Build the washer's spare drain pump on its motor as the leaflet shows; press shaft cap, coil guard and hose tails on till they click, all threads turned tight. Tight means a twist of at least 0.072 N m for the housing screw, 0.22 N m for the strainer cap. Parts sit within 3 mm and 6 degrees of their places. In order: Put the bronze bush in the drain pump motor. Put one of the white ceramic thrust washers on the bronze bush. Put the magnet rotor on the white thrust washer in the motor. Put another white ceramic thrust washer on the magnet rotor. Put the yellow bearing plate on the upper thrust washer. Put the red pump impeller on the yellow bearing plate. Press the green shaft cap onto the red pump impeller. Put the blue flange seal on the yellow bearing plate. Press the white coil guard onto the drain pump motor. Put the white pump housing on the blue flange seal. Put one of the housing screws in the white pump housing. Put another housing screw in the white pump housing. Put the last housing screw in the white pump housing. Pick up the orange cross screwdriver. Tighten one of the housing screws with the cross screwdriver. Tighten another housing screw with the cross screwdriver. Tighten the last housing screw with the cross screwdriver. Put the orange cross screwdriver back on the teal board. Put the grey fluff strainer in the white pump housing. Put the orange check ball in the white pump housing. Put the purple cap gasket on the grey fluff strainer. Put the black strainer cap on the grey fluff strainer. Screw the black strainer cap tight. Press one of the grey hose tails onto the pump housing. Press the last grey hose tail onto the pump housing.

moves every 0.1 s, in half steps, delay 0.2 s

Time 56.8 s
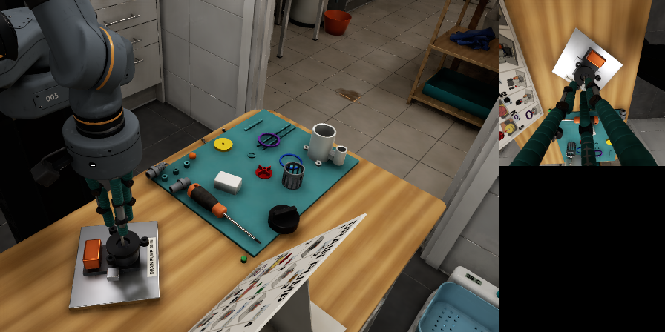C540 R458635365500600501400500504021e428514385

R500502500
hold
hold
hold
hold
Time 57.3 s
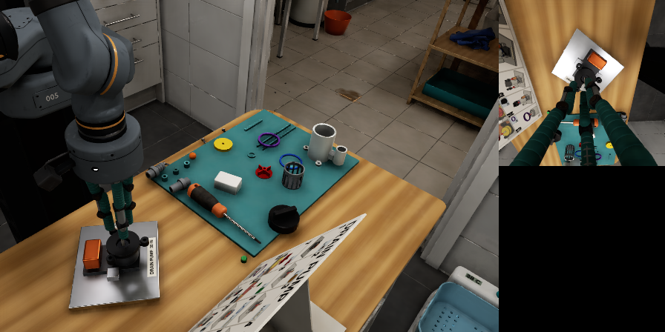C540 R458636365500600500400500503021e430515385

R500502500
R500506500
R498510502
R498512502
R500512500498500502500
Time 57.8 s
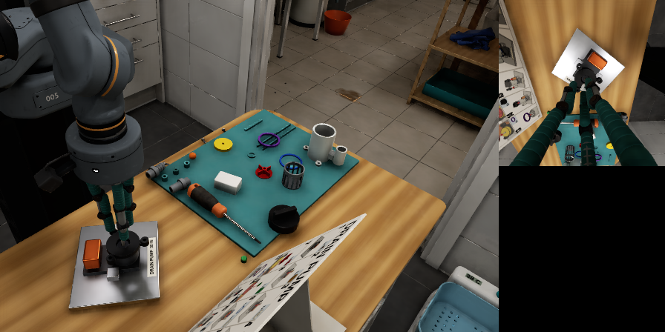C540 R458637365500600500400500503021e430516384

R500510500
R500510500500500500500
R500510500
R500510500
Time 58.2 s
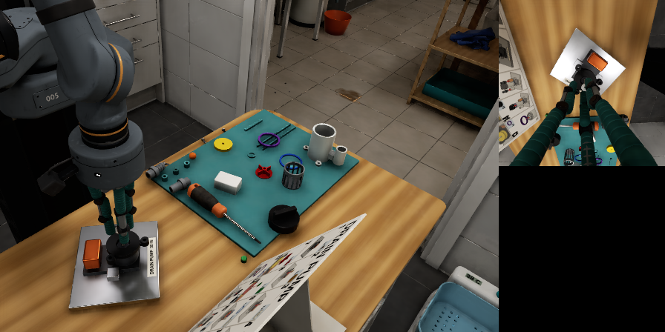C540 R458640365499600499400499503021e432517384

R500512500
R500512500
R500510500
R500510500
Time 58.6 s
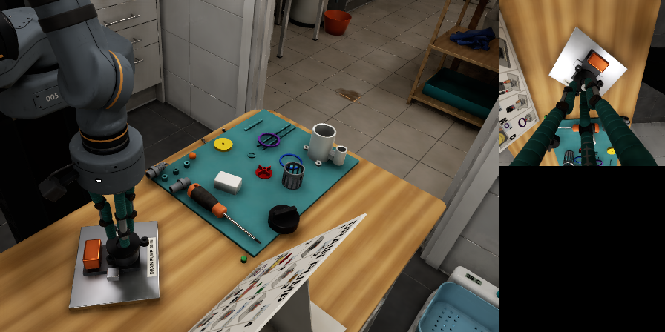C540 R458642365499600499400499503021e433518383

R500510500
R500510500
R500510500
R500510500
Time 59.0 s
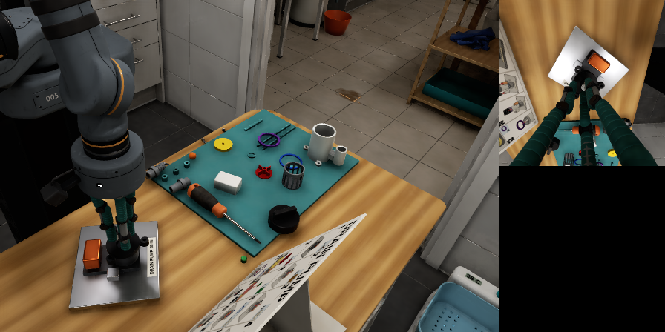C540 R458645365499600499400499503021e435519382

R500510500
R500510500
R500508500
R500504500
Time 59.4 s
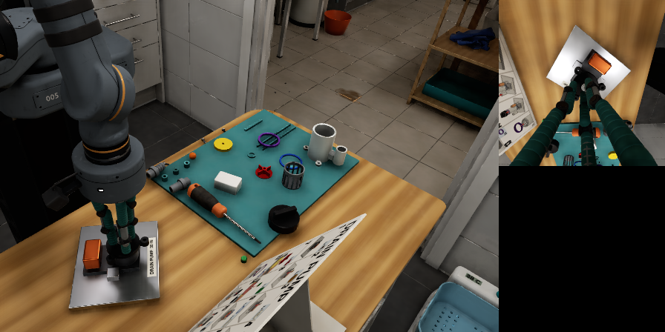C540 R458647365499600499400499503021e436521381

R500502500
hold
hold
R500500500500500500509
hold
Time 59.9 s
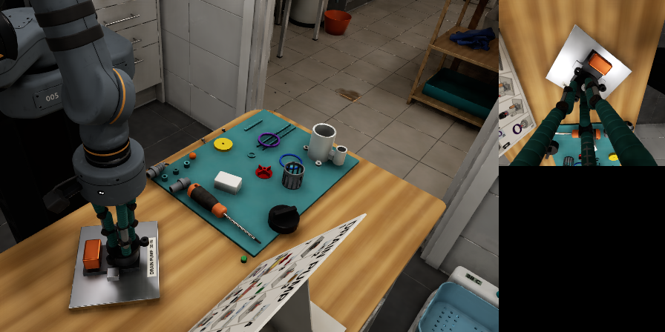C540 R458648365499600499400499503021e437522380

hold
hold
hold
hold
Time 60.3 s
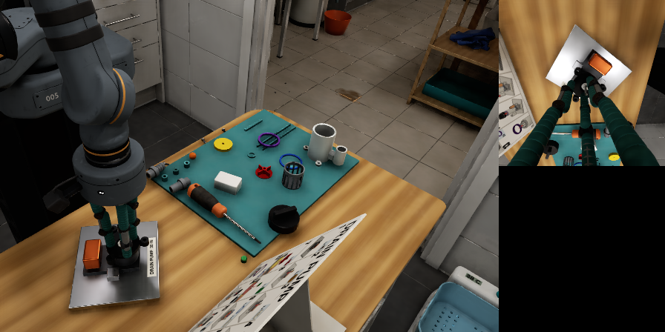C540 R458648365499600499400499503030e437521380

R500480500
R500460500500500500530
R500446500
R500440502
R506450514
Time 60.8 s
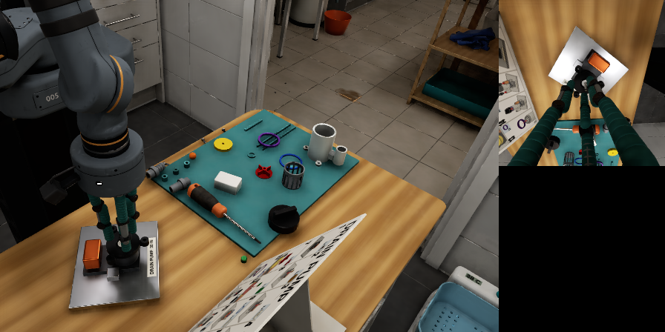C540 R458642365499600499400499503033e434519382

R516466534
R528484562
R537496586e518496542
R545506602502500500500
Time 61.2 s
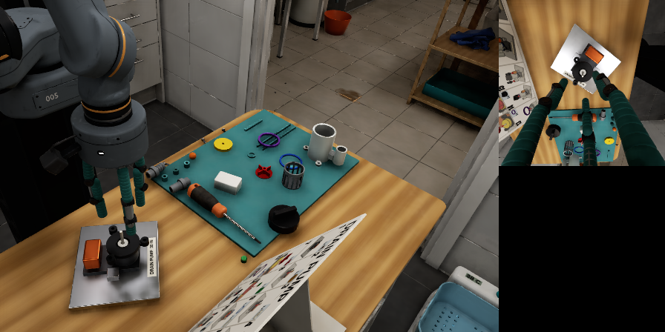C540 R460632370499600499400499503060e429513388

R547512608
R547516610
R547518612502500498500
R547520610
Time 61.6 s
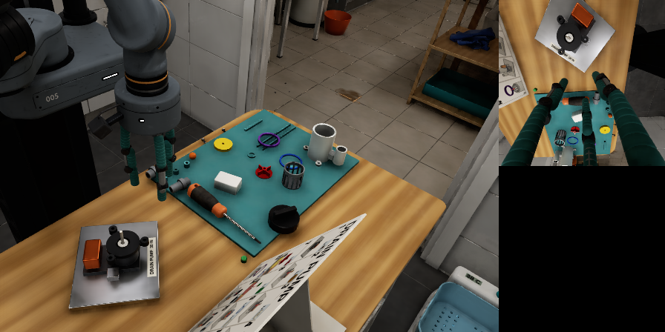C540 R470634392499600499400499503060e435512398

R547522610
R547524610
R547524610
R547526610
